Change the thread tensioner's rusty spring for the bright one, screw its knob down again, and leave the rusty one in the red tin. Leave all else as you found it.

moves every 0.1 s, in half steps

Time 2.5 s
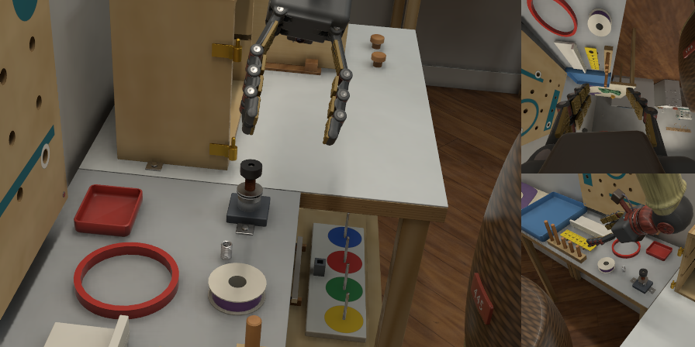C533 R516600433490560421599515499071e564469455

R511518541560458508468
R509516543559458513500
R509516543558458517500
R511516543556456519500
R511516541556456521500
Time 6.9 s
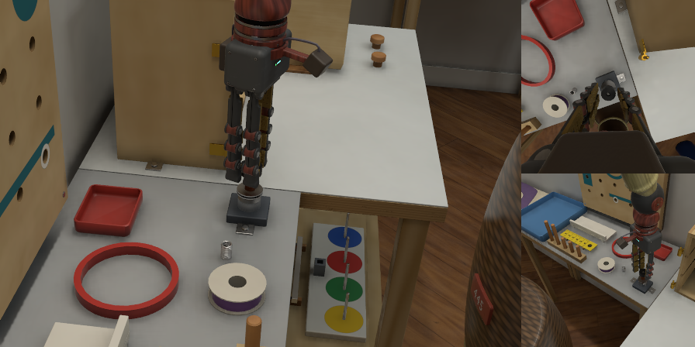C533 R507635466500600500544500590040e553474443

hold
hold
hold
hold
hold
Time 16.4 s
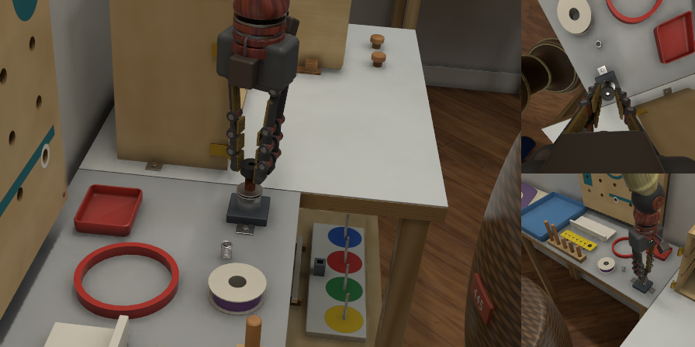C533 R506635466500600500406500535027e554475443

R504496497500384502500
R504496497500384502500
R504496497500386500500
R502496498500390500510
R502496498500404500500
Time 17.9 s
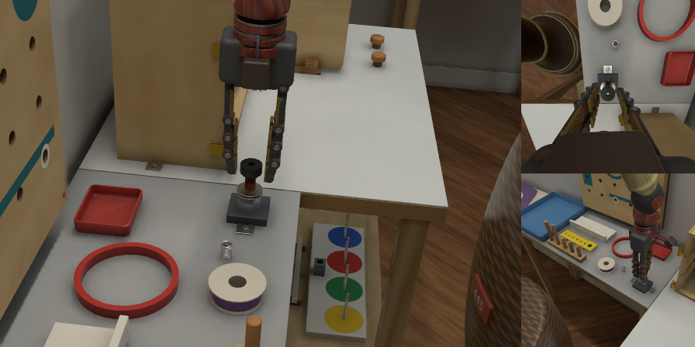C533 R506634466500600500400500507038e554475443

R502498498500614500500
R502498498500614500500
R502496500500616500500
R502496500500616500500
R502496498500614502500
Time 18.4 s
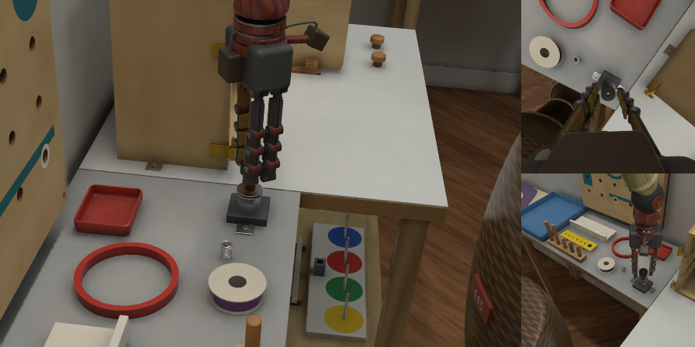C533 R507634466500600500456500590038e554475443

R502496498500614502500
R502496498498614500500
R504498499498614500500
R502498500500614500500
R502496500500614500500
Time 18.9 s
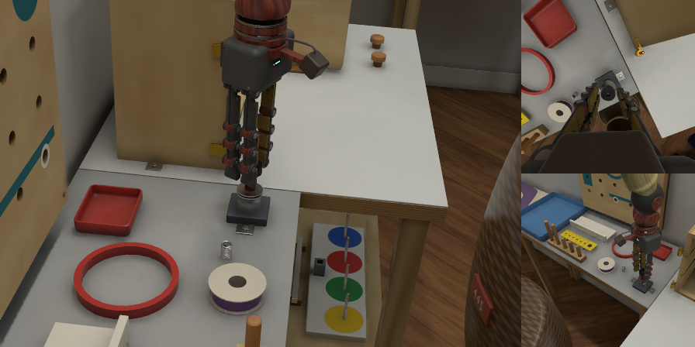C533 R506635466500600500564500577038e554475443

R502496498500614500500
R502496498500614500500
R502496498500614500500
R502496498500614500500
R502498498500614502500
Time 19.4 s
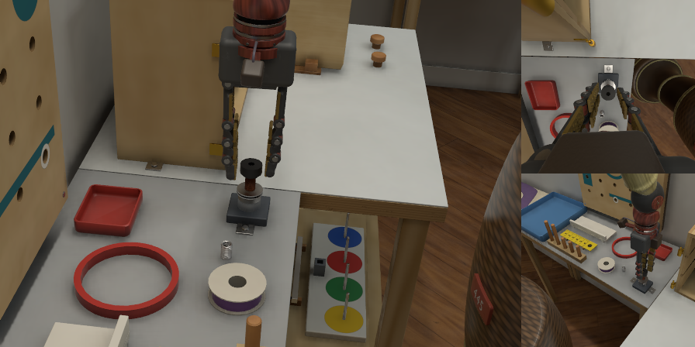C533 R506634466500600500599500485038e554475443

R502498500500614502500
R502496500498614500500
R502496498498614500500
R502496498500614500500
R502496498500614500500
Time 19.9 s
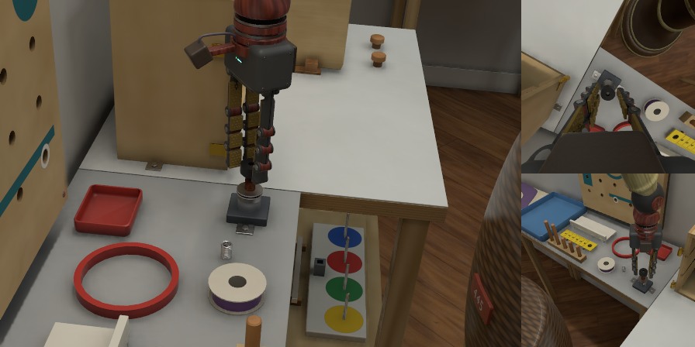C533 R506634466500600500537500407038e554475443

R502496500500612500485
R504498499500596500500
R502498498500574500500
R502496498500542500500
hold
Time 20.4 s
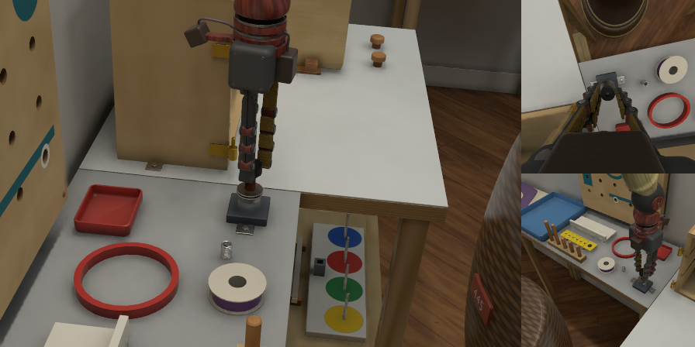C533 R507634466500600500472500404028e554475443

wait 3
R502496498500500500493
hold
hold
R502496500500472500504
R502496500500442502500
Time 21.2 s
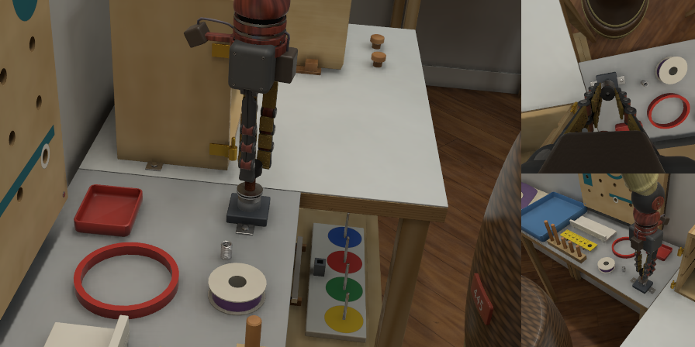C533 R507634466500600500479500402027e554475443

R502496500502414502500
R502496498502396500500
R502496498502388500500
R502496500500386500500
R502496500500386502500
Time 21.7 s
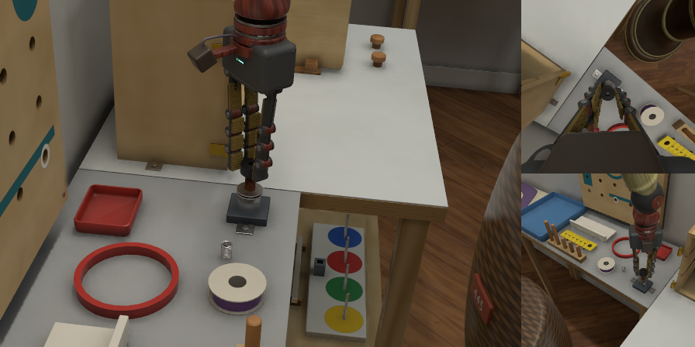C533 R507634466500600500565500424027e554475443

R500496498500386502500
R500496498500386500500
R500496498500384500500
R500496498500384500500
R500496498500386500500
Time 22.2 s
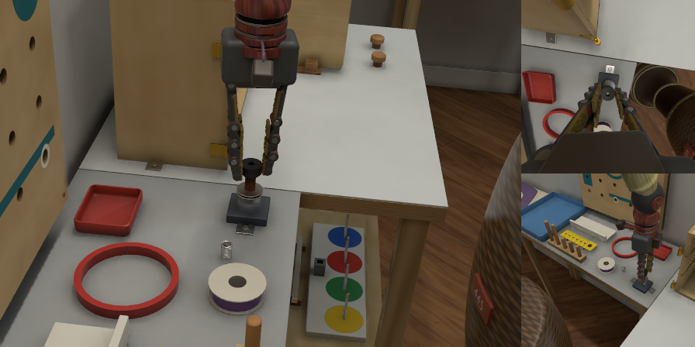C533 R507634466500600500598500518027e554475443

R500496498500386500500
R500496498500386502500
R499496496500384502500
R499496496500384500500
R499496496500386500500
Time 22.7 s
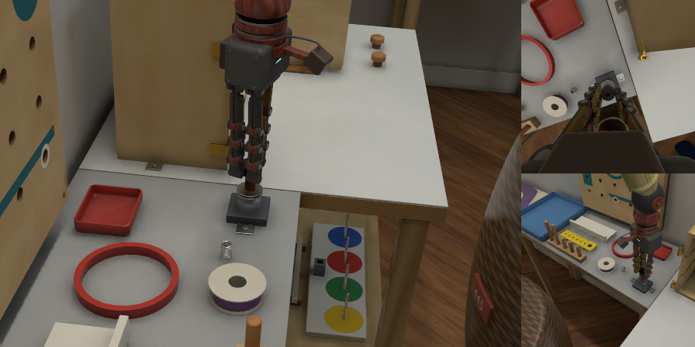C533 R507634466500600500534500594027e554475443

R501496496500386502500
R501496496500386502500
R501496496500386500500
R501496496502384500500
R501496496500384500500
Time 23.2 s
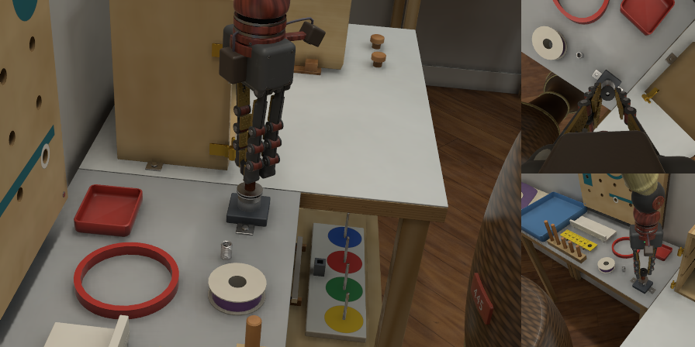C533 R507634466500600500445500584027e554475443

R501496496500386500500
R503496495500386502500
R503496495500386500500
R504496497500386500500
R504496497500384500500
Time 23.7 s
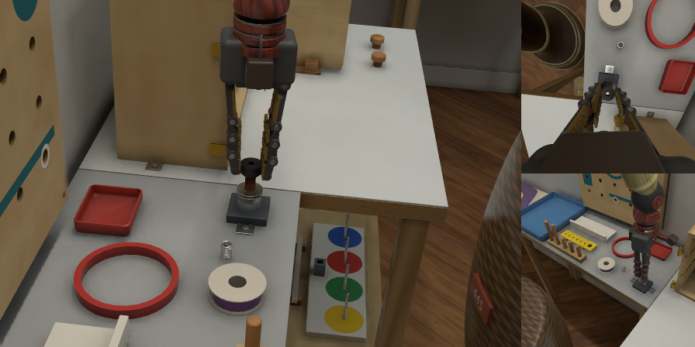C533 R506634466500600500401500485027e555475442

R504496497500388500510
R504496497500404500500
R504496497500426500500
R502496498500458500500
R502496498500492500500
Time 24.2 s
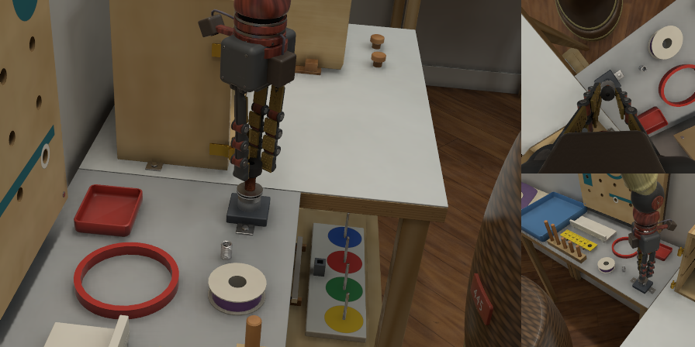C533 R507634466500600500439500421032e555475443

R502496500500530500500
R502498500500558500500
R502498500500584500500
R502498498500604500500
R502496498500612500500
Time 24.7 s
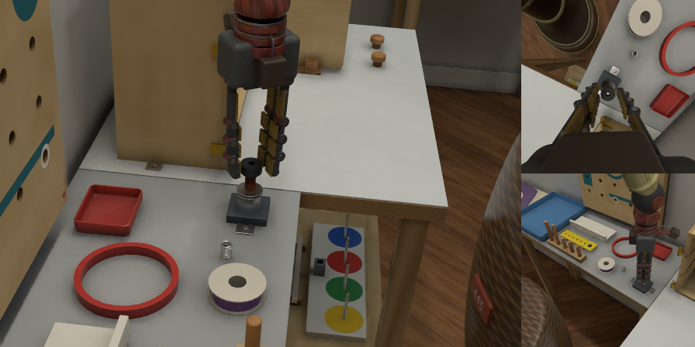C533 R507634466500600500406500467038e555475443

R502496498500614500500
R502496498500614500500
R502496500500614500500
R502496500500614500500
R502496500500614500500
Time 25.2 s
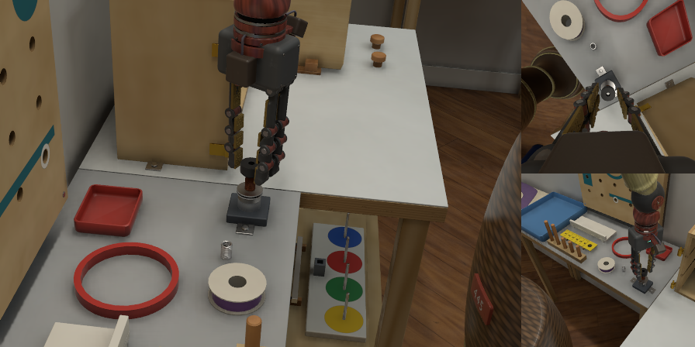C533 R507634466500600500424500564038e555475443

R502498498500614500500
R502498498500616500500
R502496498500616500500
R502496500500614500500
R502496500500614500500
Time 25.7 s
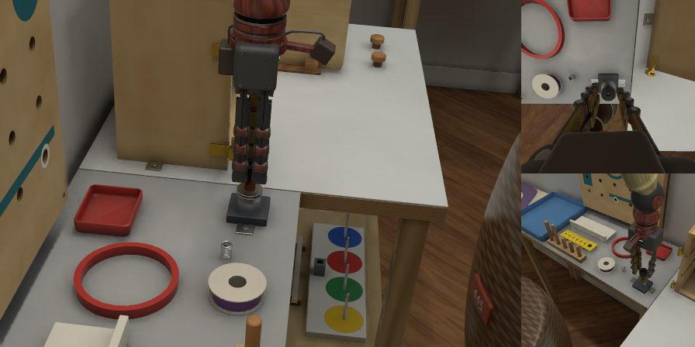C533 R506634466500600500517500599038e555475443

R504498497500614500500
R502496498500614500500
R502496498500614500500
R502496500500614502500
R504498499500614502500
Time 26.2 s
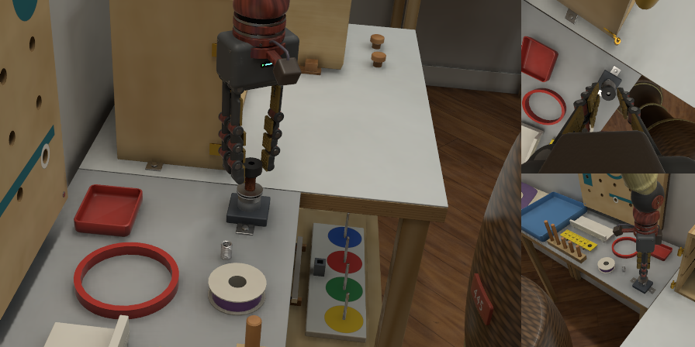C533 R506634466500600500589500545038e555475442

R502496498500614500500
R502496498498614500500
R502496498500614500500
R502498500500614500500
R502496498500614500500
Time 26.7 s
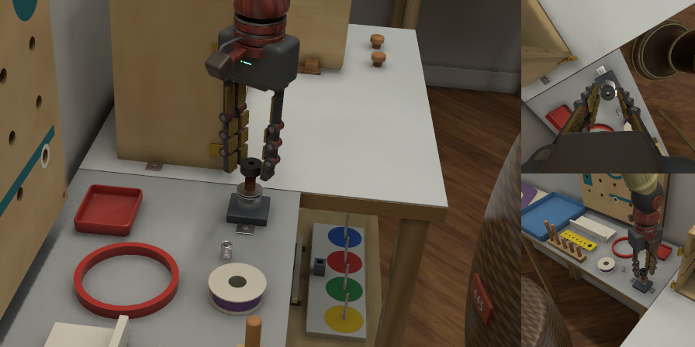C533 R507634466500600500578500437038e555475443

R502496498500614502500
R502496498500614502500
R502498498500612500485
R502498500500596500500
R502496500500574500500
